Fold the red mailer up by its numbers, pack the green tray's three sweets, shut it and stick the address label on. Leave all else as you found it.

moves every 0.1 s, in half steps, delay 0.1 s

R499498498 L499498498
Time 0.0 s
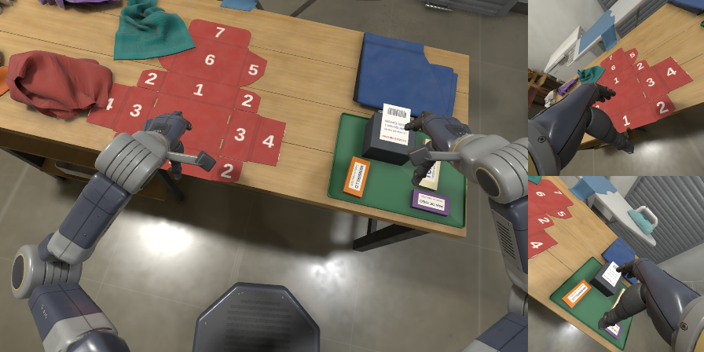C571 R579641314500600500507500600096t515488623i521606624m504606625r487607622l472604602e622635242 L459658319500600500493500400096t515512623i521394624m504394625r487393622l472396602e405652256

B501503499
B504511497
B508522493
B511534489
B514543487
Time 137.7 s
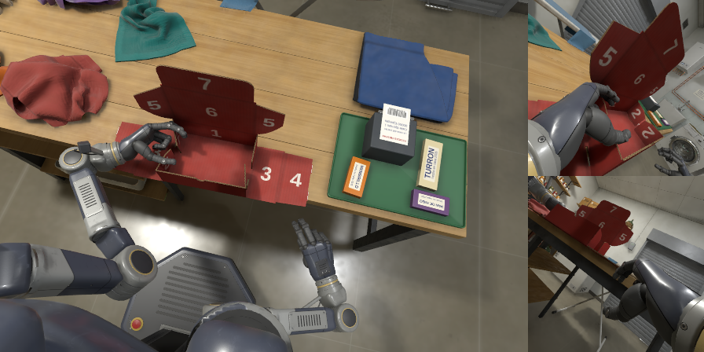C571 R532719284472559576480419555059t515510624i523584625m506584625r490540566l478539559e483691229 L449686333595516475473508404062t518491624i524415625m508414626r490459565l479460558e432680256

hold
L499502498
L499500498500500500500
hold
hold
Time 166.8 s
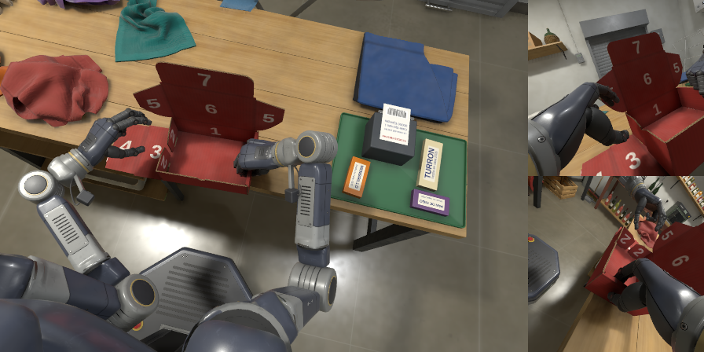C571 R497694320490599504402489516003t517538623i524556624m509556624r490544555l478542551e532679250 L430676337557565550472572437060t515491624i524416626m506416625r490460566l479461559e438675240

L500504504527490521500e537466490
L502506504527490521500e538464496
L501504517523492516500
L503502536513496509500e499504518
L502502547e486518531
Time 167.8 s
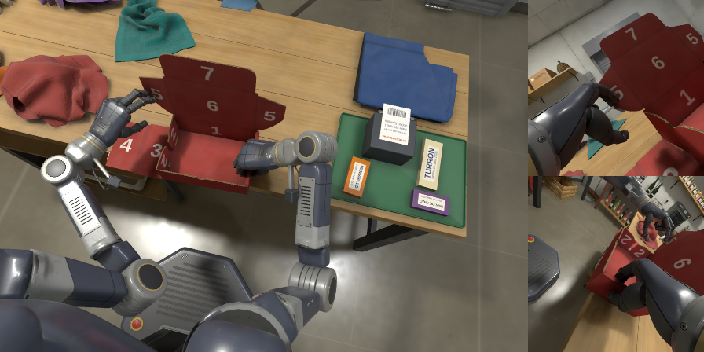C571 R497694320490599504402489516003t517538623i524557624m509556624r490544555l478542551e532679250 L431679358544562565465578449060t515491624i524416626m506416625r490460566l479461559e439676251

R496532491 L514518551
L514518551
L510514537i500499500
hold
hold
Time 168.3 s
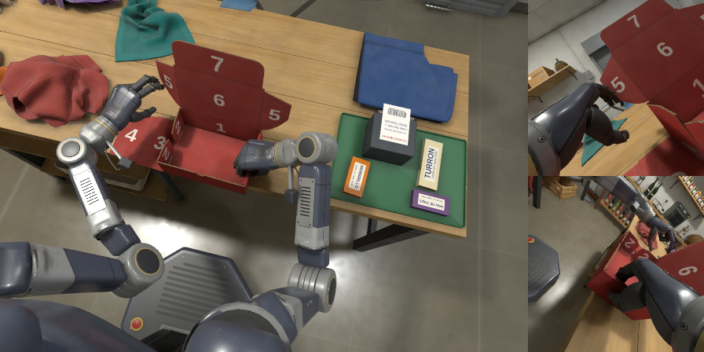C571 R496694320489599504402489516003t518539623i524558624m509556623r490543554l478542551e532679249 L433682367544562565465579449060t515491624i524417625m506416625r490460566l479461559e436677257

L502500499i500498500
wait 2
Li501497500
L502500499
L494490477
L485478443e507494462
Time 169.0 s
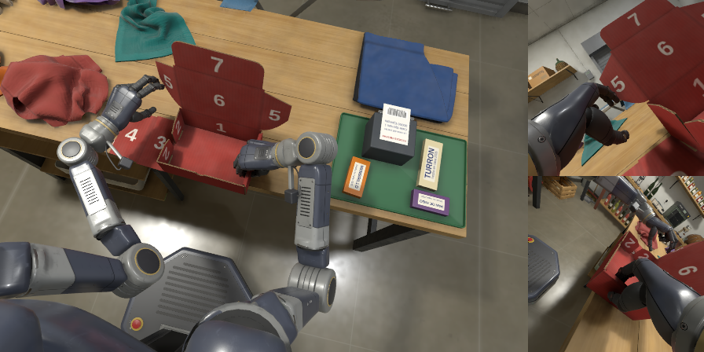C571 R496694320489599504402489516003t518539623i524558624m509556623r490543554l478542551e532679249 L433682366544562565465579449060t515491624i524416625m506416625r490460566l479461559e437677256

L480476423e513488448
L479484415e517482446
L479496417i500501500e521478451
L485502423
L489502443
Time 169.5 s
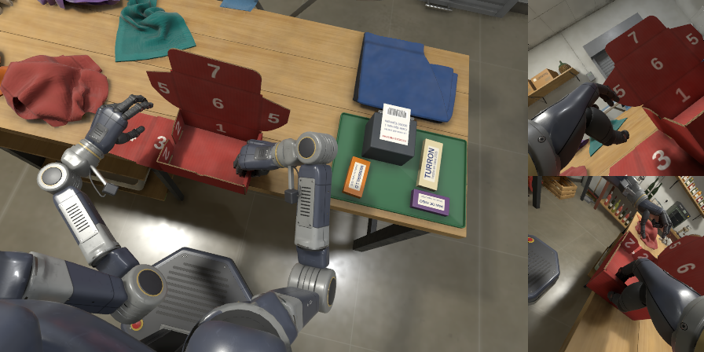C571 R496694320489599504402489516003t518539623i524558624m509556623r490543554l478542551e532679250 L427677346544561566466579449061t515491624i524414625m506416625r490460566l479461559e442672242

L492502468
L497502488
L499502498
hold
hold
L500500500
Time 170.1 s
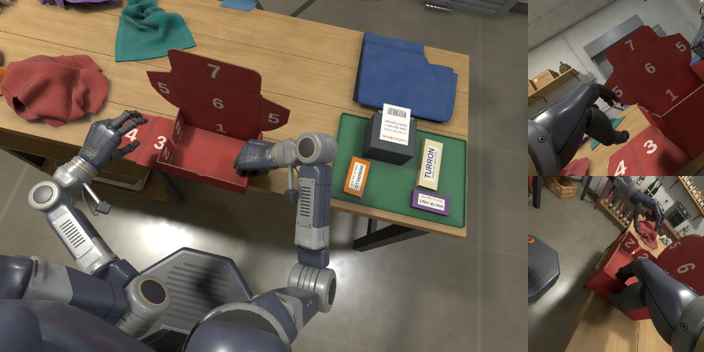C571 R496694320489599504402489516003t518539623i524558624m509556623r490543554l478542551e532679249 L426678339544562565465579449061t515491624i524415625m506416625r490460566l479461559e444670240

hold
hold
L499498498
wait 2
R497524493 L465486492501504497500
R497518493 L430472482505508496500
R495518489493496499500 L416466479505510496500
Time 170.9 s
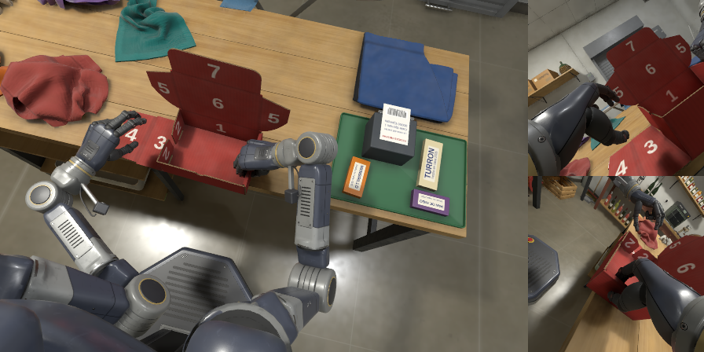C571 R497694320489599504402489517003t518539623i524558624m509556624r490543554l478542551e532679250 L419674337547560565465580451061t515491624i524415625m506416625r490460566l479461559e439675244

R495518485 L417464479505510496500e429552552
R495518480496494500500 L417464479505510496500e419548548
R497518479496494500500 L417466479505510496500
R497518484496494500500 L419468478505510496500
R498518486 L425470480505510497500
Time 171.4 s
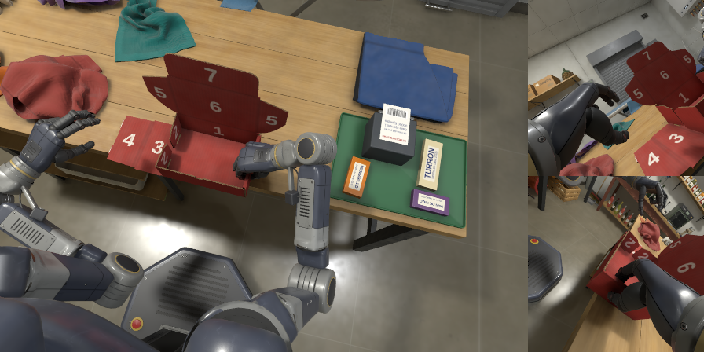C571 R496694318490599503401489513003t518539623i524558624m509556624r490543555l478542551e532679249 L399666332554556563464583457061t515491624i524415625m506416625r490460566l479461559e414689253

R499524487 L453480489504506498500
R498528490
R498530492494498501500 L502500499
hold
hold
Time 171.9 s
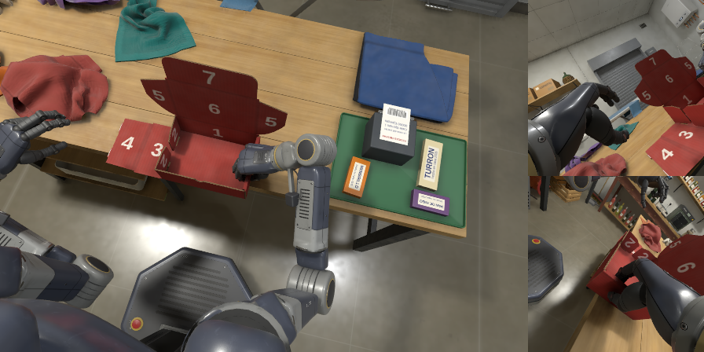C571 R496694317489599503401489512003t518539623i524558624m509556623r490544555l478542551e531679249 L391662329557554561463584460061t515491624i524415625m506416625r490460566l479461559e405691252

hold
hold
Le501500506
L500500500
L496502500501500502500
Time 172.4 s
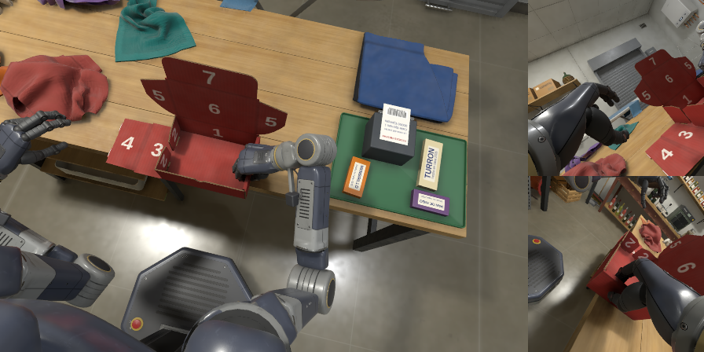C571 R496694317490599503401489512003t518539623i524558624m509556623r490544555l478542551e531679249 L391662330557554562463584460061t515491624i524415625m506416625r490460566l479461559e405691253

L494504501500500504500e492500502
L492504502501500506500e491500504
L490506502503500505500e491502504
L489508501503500505500e490502502
L488510499502500508500e487502500
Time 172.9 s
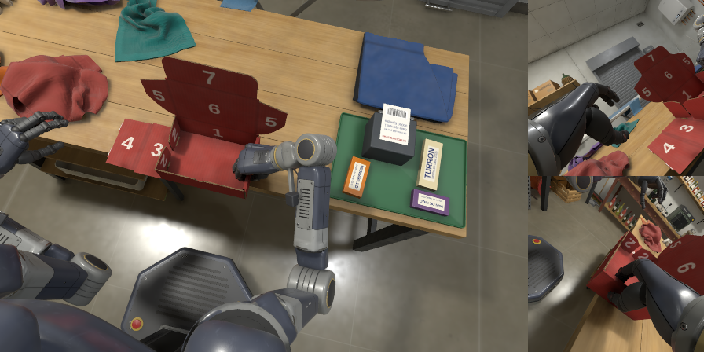C571 R496694317490599503401489512003t518539623i524558624m509556623r490544555l478542551e531679249 L388664330555556562459583461061t515491624i524415625m506416625r490460566l479461559e403691253

L486512498502500508500e484502499
L484516499500500509500e484502499
L483518497500500509500e483502497
L482520495500500509500e483502492
L481524493500502509500e482500490
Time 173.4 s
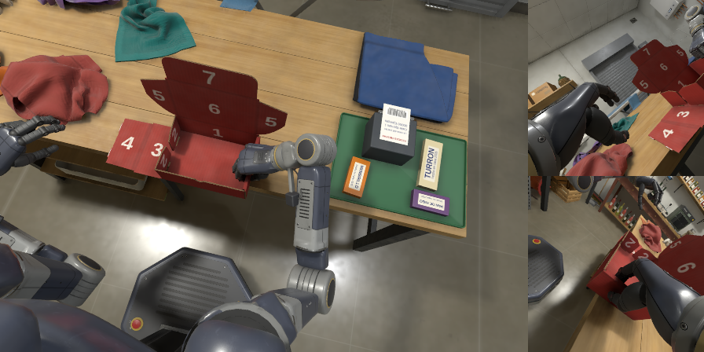C571 R496694317490599503401489512003t518539623i524558624m509556623r490544555l478542551e531679249 L383669329550560562452579462061t515491624i524415625m506416625r490460566l479461559e398692252

L482528490498502510500e484500490
L481530487497500508500e487500486
L484532483497500508500e488500484
L485536481494500507500e491500480
L486538480494502505500e494498478
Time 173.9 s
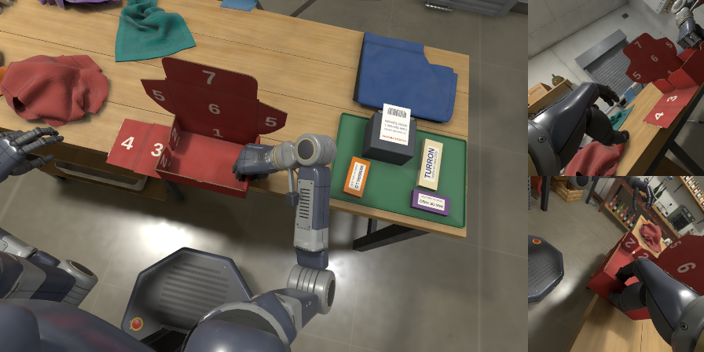C571 R496694317490599503401489512003t518539623i524558624m509556623r490544555l478542551e531679249 L378678326546565560447574460061t515491624i524415625m506416625r490460566l479461559e395692248

L490540478495502504500e496498478
L493540475495500503500e503498477
L496540473494500501500e507498477
L501540473494502501500e509496481
L503540472495502498500e511496482
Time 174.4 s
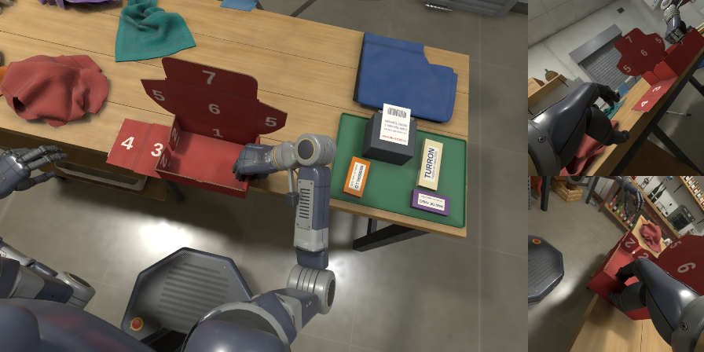C571 R496694317490599503401489512003t518539623i524558624m509556623r490544555l478542551e531679249 L376690318546569556445571457061t515491624i524415625m506416625r490460566l479461559e396691242

L507538472496502495500e516496482
L512536474497500495500e519496485
L516532477497500495500e522494485
L517530479497500495500e522494490
L520528482499502494500e523494492
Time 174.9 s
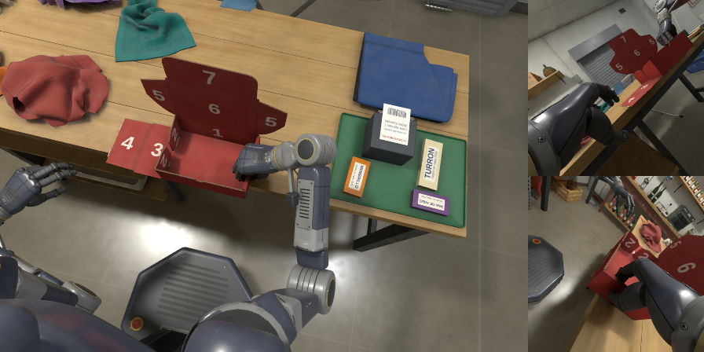C571 R496694317490599503401489512003t518539623i524558624m509556623r490544555l478542551e531679249 L379699311550568554449573455061t515491624i524415625m506416625r490460566l479461559e402690237

L522524485500500491500e523496494
L523520487500500491500e524496495
L524516489501500493500e523496498
L521514493502500495500e522496501
L520512495504500494500e521496502
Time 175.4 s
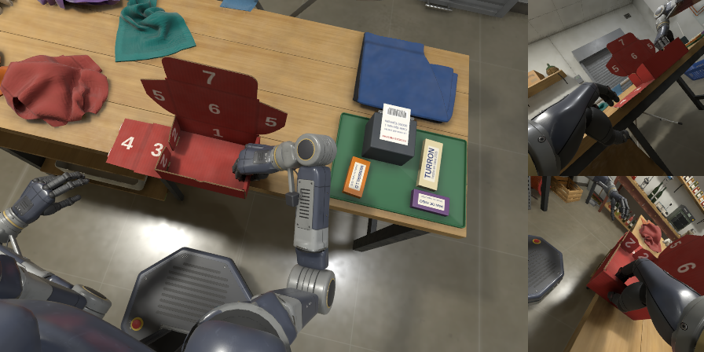C571 R496694317490599503401489512003t518539623i524558624m509556623r490544555l478542551e531679249 L385704309554564555454577456061t515491624i524415625m506416625r490460566l479461559e408688236

L519508498503500492500e519496502
L517506499502500495500e516496501
L514506498503500497500e514498502
L513504499503500497500e512498501
L509502500e508498503
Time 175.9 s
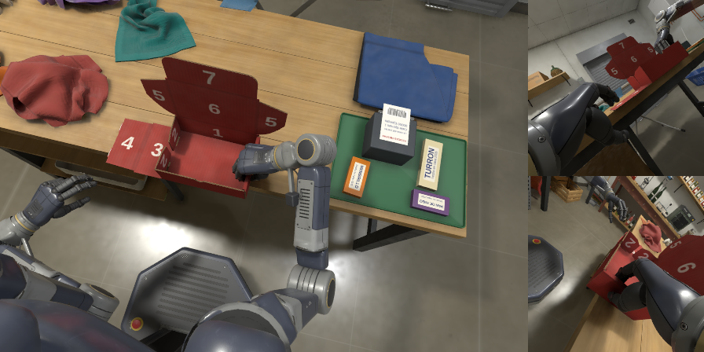C571 R496694317490599503401489512003t518539623i524558624m509556623r490544555l478542551e531679249 L389705309557559557458580458061t515491624i524415625m506416625r490460566l479461559e412687237

hold
L503500501
hold
hold
L503504501
R497528495 L511528510
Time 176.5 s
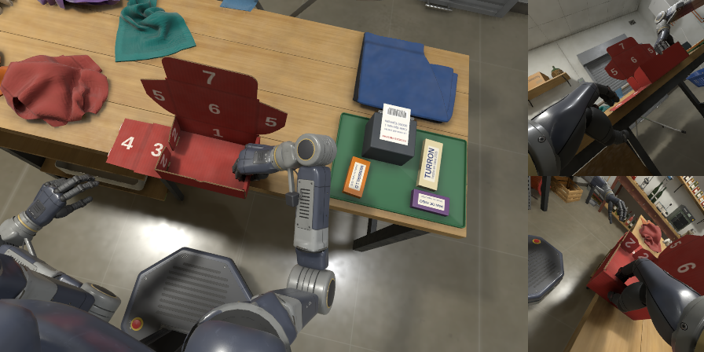C571 R496694317490599503401489512003t518539623i524558624m509556623r490544555l478542551e531679249 L390705309557559557458581459061t515491624i524415625m506416625r490460566l479461559e412687237

R497528497 L522552523501498497500
L526562528
R497526497 L526560528500500500500
L525544530
L522526534
